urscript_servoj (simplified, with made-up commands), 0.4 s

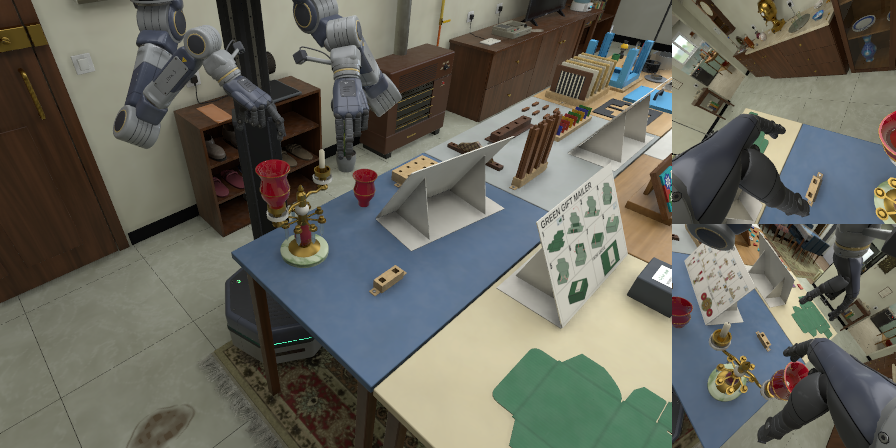R joints 21 50 -57 118 50 -97 12, 361 -10 415, 0 0 -100, 54 84 0, 96, tips 15 -12 123, 24 106 124, 6 106 125, -10 40 66, -21 39 59. L joints 37 53 -46 105 35 -100 22, 507 171 437, 1 1 -100, -99 13 -1, 96, tips 15 10 123, 24 -103 125, 6 -104 125, -10 -40 66, -21 -40 59. Torso joints 787. Base. Camera 1386 -26 917, -76 16 -63, 20 98 0
right: servoj([0.3616, 0.8677, -0.9947, 2.0601, 0.8764, -1.6946, 0.2040])
right: rq_move(0)
right: set_thumb([0.015, -0.012, 0.123])
right: set_index([0.024, 0.106, 0.124])
right: set_middle([0.006, 0.106, 0.125])
right: set_ring([-0.010, 0.040, 0.066])
right: set_little([-0.021, 0.039, 0.059])
left: servoj([0.6429, 0.9179, -0.8091, 1.8373, 0.6099, -1.7438, 0.3820])
left: rq_move(0)
left: set_thumb([0.015, 0.010, 0.123])
left: set_index([0.024, -0.103, 0.125])
left: set_middle([0.006, -0.104, 0.125])
left: set_ring([-0.010, -0.040, 0.066])
left: set_little([-0.021, -0.040, 0.059])
set_torso([0.787])
set_base([0.000, 0.000, 0.0000])

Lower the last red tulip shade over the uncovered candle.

right: servoj([0.1262, 0.8422, -1.1098, 1.9668, 0.7610, -1.5616, 0.2622])
right: set_thumb([0.015, -0.013, 0.123])
right: set_middle([0.006, 0.107, 0.125])
right: set_ring([-0.010, 0.041, 0.065])
left: servoj([0.7676, 1.0030, -0.7020, 1.6423, 0.7334, -1.6825, 0.1316])
left: set_index([0.024, -0.105, 0.125])
left: set_middle([0.006, -0.105, 0.125])
left: set_little([-0.021, -0.040, 0.058])
set_base([0.000, 0.000, 0.0001])
